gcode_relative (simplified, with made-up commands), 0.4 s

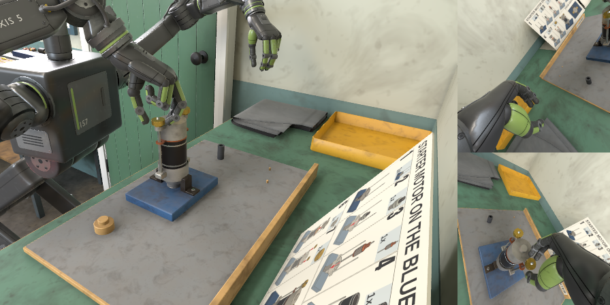R 410 -215 206, 0 0 -100, 92 40 0, 29, tips 12 26 124, 24 70 125, 6 69 125, -10 41 59, -22 40 53. L 529 210 239, 0 0 -100, -76 65 0, 33, tips 15 -23 125, 24 -70 125, 6 -71 125, -10 -40 66, -22 -39 59. Base. Camera 678 -728 427, -21 87 -46, 96 26 5

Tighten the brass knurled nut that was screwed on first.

T1 G91 G1 X0.6 Y0.6 Z14.7 A0.0 B0.1 C1.0 S29.8
T1 M100 (thumb) 0.9 1.6 0.3
T1 M100 (middle) 0.0 -1.9 0.9
T1 M100 (ring) 0.1 0.0 1.0
T1 M100 (little) 0.0 -1.5 4.6
T2 G91 G1 X0.0 Y0.0 Z0.0 A0.0 B0.0 C0.0 S32.3
